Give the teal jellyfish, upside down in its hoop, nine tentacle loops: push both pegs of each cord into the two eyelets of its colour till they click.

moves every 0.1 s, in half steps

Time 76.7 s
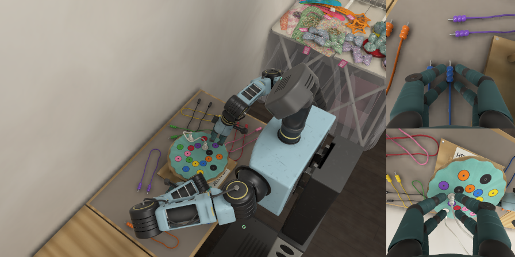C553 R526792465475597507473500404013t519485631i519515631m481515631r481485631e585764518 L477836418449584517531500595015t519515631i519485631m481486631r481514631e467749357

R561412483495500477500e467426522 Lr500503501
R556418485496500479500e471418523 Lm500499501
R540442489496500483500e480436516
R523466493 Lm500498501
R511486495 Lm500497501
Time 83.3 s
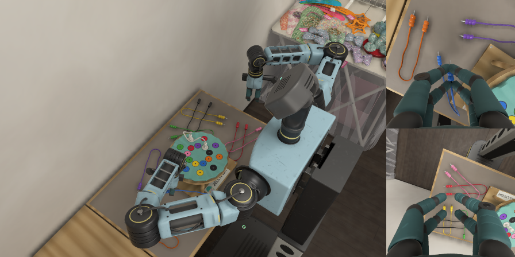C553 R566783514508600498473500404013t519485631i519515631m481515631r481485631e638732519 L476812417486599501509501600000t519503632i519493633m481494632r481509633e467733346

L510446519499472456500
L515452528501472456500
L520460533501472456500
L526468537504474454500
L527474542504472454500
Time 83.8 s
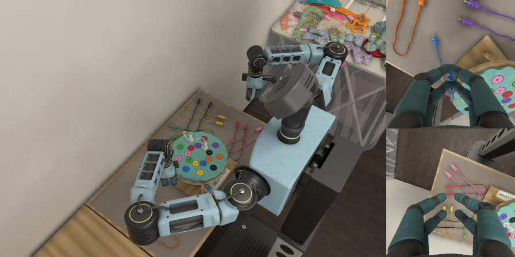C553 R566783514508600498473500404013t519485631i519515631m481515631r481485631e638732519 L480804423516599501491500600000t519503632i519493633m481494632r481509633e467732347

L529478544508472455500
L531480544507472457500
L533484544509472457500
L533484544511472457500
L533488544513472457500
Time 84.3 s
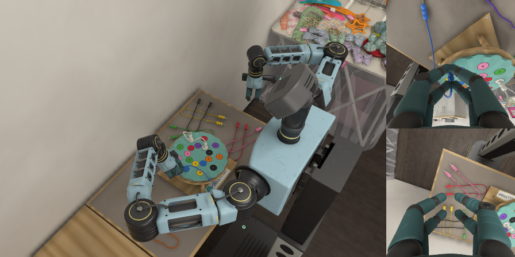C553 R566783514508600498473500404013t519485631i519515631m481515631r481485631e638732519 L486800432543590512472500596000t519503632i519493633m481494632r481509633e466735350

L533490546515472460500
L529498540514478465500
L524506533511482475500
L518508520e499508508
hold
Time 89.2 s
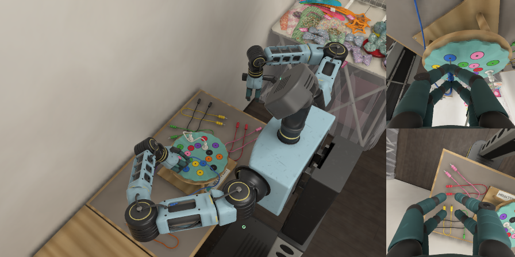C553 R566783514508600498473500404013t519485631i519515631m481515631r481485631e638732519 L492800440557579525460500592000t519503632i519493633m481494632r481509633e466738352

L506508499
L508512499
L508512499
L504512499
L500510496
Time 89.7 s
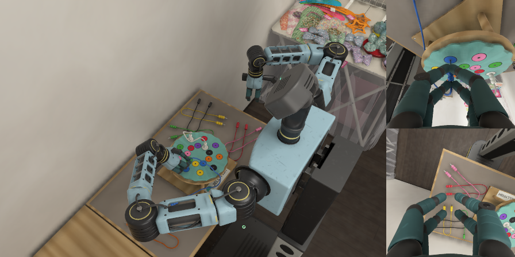C553 R566783514508600498473500404013t519485631i519515631m481515631r481485631e638732519 L493802440557579525460500592000t519503632i519493633m481494632r481509633e466739352

L493506493497500510500
L487500490491500521500
L481496488486500531500
L481498488486500535500
L485504490483500536500
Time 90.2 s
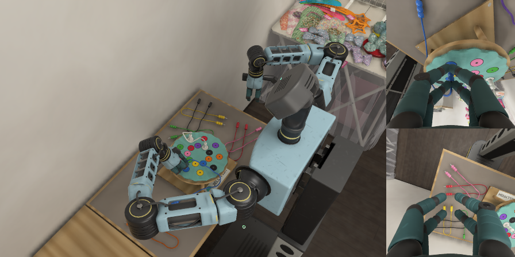C553 R566783514508600498473500404013t519485631i519515631m481515631r481485631e638732519 L490803438544587520460500592000t519503632i519493633m481494632r481509633e466736353

L491514493486500535500
L495522495489500527500
L497532496
L499532496
Lt500478487i500533478m500531479r500467479
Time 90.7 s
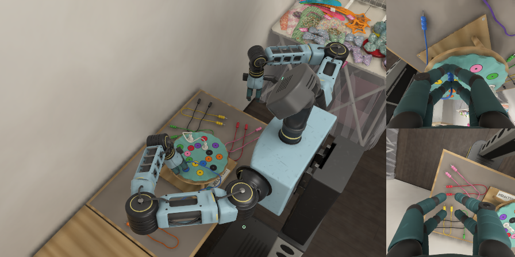C553 R567783514508600498473500404013t519485631i519515631m481515631r481485631e638732519 L489804438533593515460499592000t519503632i519493633m481494632r481509633e465734355

L499516496t500482490i500528483m500526485r500472484
L498504498t500486493i500522488m500520490r500478489
L498502498t500490496i500516493m500514494r500484494
Lt500492496i500514494m500512495r500487495
Lt500491496
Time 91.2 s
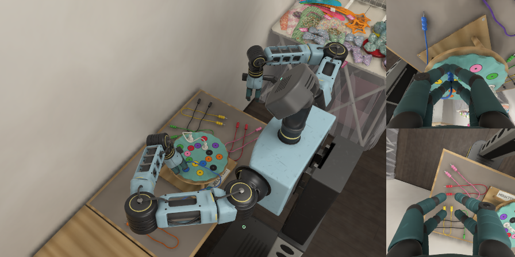C553 R566783514508600498473500404013t519485631i519515631m481515631r481485631e638732519 L489804438533593515460500592000t519503632i519493633m481494632r481510633e465734355

Lr500486494
hold
hold
hold
hold
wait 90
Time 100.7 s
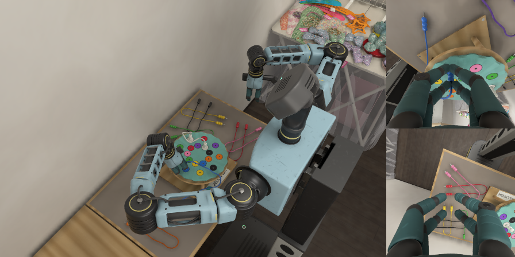C553 R567783514508600498473500404013t519485631i519515631m481515631r481485631e638732519 L489804438532594515460499592000t519503632i519493633m481494632r481510633e465734356

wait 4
L500502498t500493496i500512494m500510495r500488495
L500500498t500500498i500504496m500503497r500495497
L500498498t500509499i500496498m500494499r500503498
L499496496t500511499i500492498m500492499r500506498
L491488493498500504500i500493499m500491500
L483476488497500508500m500494500
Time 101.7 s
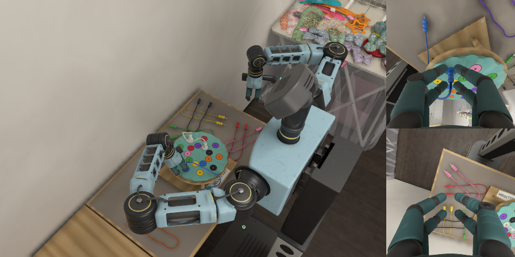C553 R566783514509600498473500404013t519485631i519515631m481515631r481485631e638732519 L488803437531594514460500592012t519514631i519486631m481486631r481514631e465733355

L470458484495500511500m500498500
L460440479494500515500
L451424476492500517500
L445414473492500519500e506452487
L445412473492500519500e506456485
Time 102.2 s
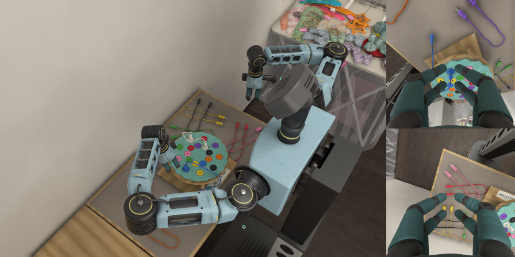C553 R566783514508600498473500404013t519485631i519515631m481515631r481485631e638732519 L479791433521597510460499592014t519515631i519485631m481485631r481515631e466728352

L449424474491500521500e506462487
L471468472491500521500e503482488
L494520469493500525500e503496490
L514562467494500530500
L524584467496500534500
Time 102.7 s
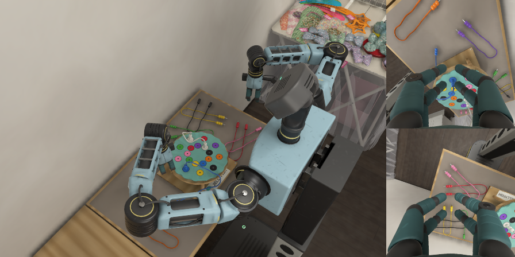C553 R566783514508600498473500404013t519485631i519515631m481515631r481485631e638732519 L475790428505600505460497592014t519515631i519485631m481485631r481515631e467724349

L528592465496500536500
L531594463496502536500
L533596464498502536500
L533596464498504536500
L532598466500504536500e491534537
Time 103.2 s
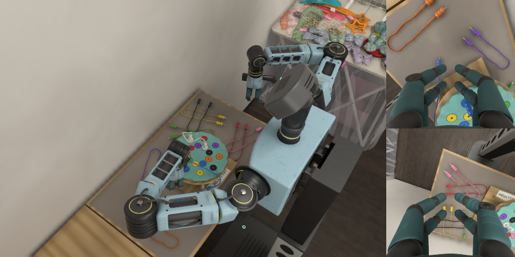C553 R566783514508600498473500404013t519485631i519515631m481515631r481485631e638732519 L479807422483599503462491592014t519515631i519485631m481485631r481515631e466729351

Re496500501 L530598467500504536500e492542547
L527596473500504536500
L525594479500504532500
L518580486501504524500
L511566491502502516500
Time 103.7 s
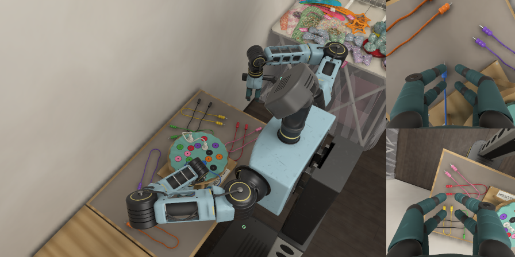C553 R566783514508600498473500404013t519485631i519515631m481515631r481485631e638732519 L484826417461592503467483593014t519515631i519485631m481485631r481515631e465739361

L507542495501502508500
hold
hold
L500502498
hold
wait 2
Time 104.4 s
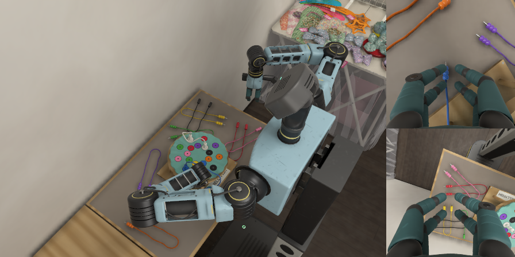C553 R566783514508600498473500404013t519485631i519515631m481515631r481485631e638732519 L484830417459591503468483593014t519515631i519485631m481485631r481515631e466742363

L503506490500494500500
L506514485500490498500
L506522485498490498500
L503524488
L503522494
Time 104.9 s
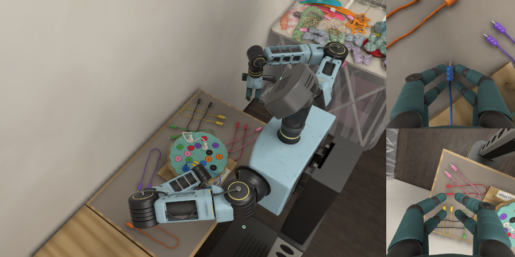C553 R566783514508600498473500404013t519485631i519515631m481515631r481485631e638732519 L485834415460591500464484592014t519515631i519485631m481485631r481515631e466744363

hold
L502508498
hold
hold
Lt500495500i500505500m500505500r500496500
L500500498
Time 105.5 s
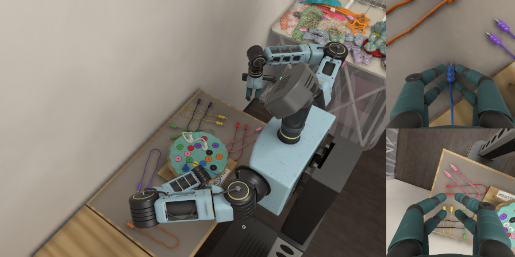C553 R566783514508600498473500404013t519485631i519515631m481515631r481485631e638732519 L485835415460592500464484592013t519514631i519486631m481485631r481515631e466745364

Lt500495500m500505500
Lt500495500i500505500m500505500r500496500
Lt500495500i500505500m500505500r500496500
Lt500495500i500505500m500505500r500496500
Lt500495500i500505500m500505500r500496500
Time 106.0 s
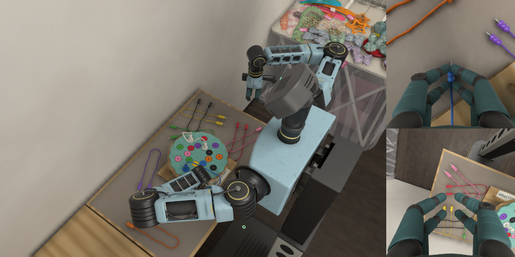C553 R566783514508600498473500404013t519485631i519515631m481515631r481485631e638732519 L485835415460592500464484592000t519507631i519492631m481492631r481510631e466745364

Lt500494500i500505500m500506500r500495500
Lt500494499i500506499m500507499r500494499
Li500507499m500507499r500493499
L500496498t500496498i500505498m500505498r500496498
L500478498502496496500t500491496i500513494m500513494r500487495
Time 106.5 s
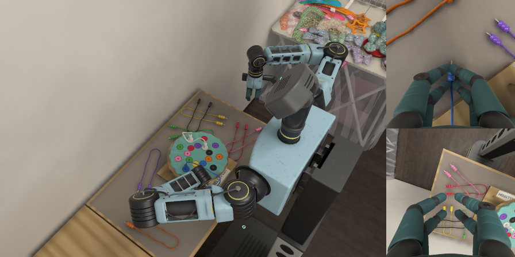C553 R566783514508600498473500404013t519485631i519515631m481515631r481485631e638732519 L485835415460592500464484592000t519505632i519492633m481493633r481510633e466745364

L500456498503492490500t500484491i500524486m500524486r500477487e495468475
L499436496506486481500t500477486i500533478m500533477r500467479
L497426494507480475500t500476485i500534476m500534476r500466478
L497422494510476469500t500477486m500532477
L499424494510476467500r500468479
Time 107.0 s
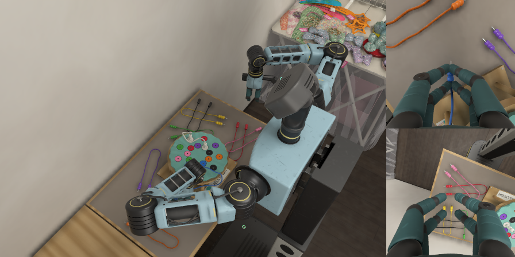C553 R566783514508600498473500404013t519485631i519515631m481515631r481485631e638732519 L485824414471596500453485587000t519503631i519493632m481496632r481508632e466738355

L499442496509482475500
hold
Li500534477
hold
hold
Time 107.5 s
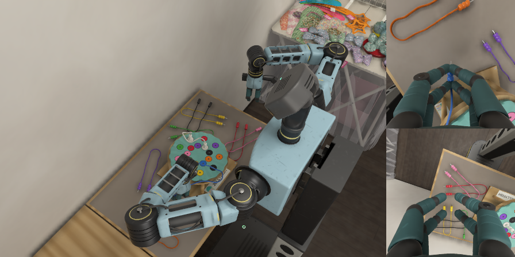C553 R566783514508600498473500404013t519485631i519515631m481515631r481485631e638732519 L485817414481598502445488583000t519503631i519493632m481496632r481508632e467735347

hold
hold
hold
hold
hold
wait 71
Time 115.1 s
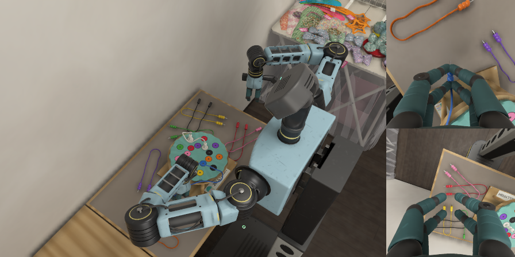C553 R566783514508600498473500404013t519485631i519515631m481515631r481485631e638732519 L485817414481598502445488583000t519503631i519493632m481496632r481508632e467735347

hold
hold
hold
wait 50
R509518493499492494500 L502478498502496496500
R518536488497482488500 L502458498503494492500
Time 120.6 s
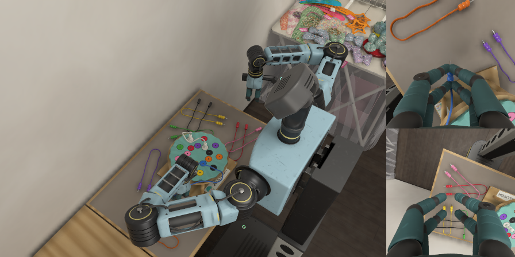C553 R566784514509600498474500403013t519485631i519515631m481515631r481485631e638732519 L485817414482598502445488583000t519503631i519493632m481496632r481508632e467735347

R526552483496472479500 L502438498508488485500
R529560479495466475500 L506428503511482477500
R529562477497462473500 L511426509516478472500
R529564477497462471500 L520430521518476470500e514478469
R529566477499460472500e462536513 L528438534520476468500
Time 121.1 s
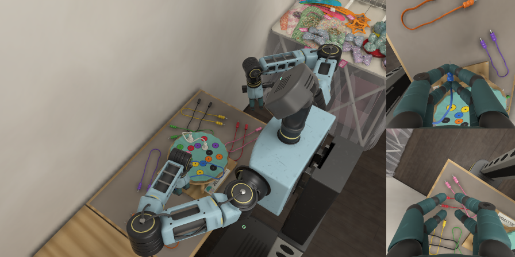C553 R572795510525597499495500400013t519485631i519515631m481515631r481485631e634736521 L486804415495600508434490575000t519503631i519493632m481496632r481508632e470731339

R529566477502460470500e460534515 L537448545520476470500
R529566477504460470500e456536513 L544458554522476470500
R529566477506460470500 L549470556522476470500
R529566475506460470500 L551474559524476471500
R527566475507460473500 L551478561526476473500
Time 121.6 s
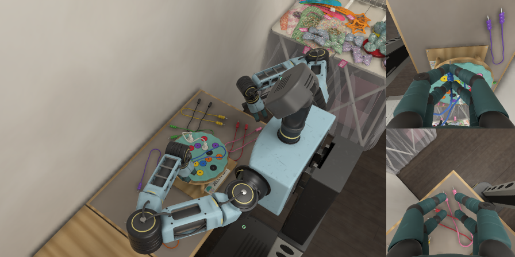C553 R578808507543590510522500402013t519485631i519515631m481515631r481485631e626744524 L495796426512597522422495562000t519503631i519493632m481496632r481508632e469728340

R525568475509460473500 L553478563527478473500
R523570477511460473500 L553480563529478475500
R519572478511460473500 L555484563529478475500
R517574480511462475500e442556493 L554490565529478477500
R512570485510470481500e446542493 L553512561522484483500
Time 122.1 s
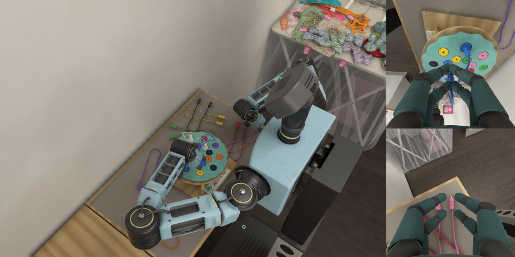C553 R582821503554580528547500412013t519485631i519515631m481515631r481485631e616755523 L505792438522588542413499549000t519503631i519493632m481496632r481508632e468731344

R507560491507480489500e458530495 L546534554516490488500
R504542497505490495500 L534548538
L520548521
L509534507
hold
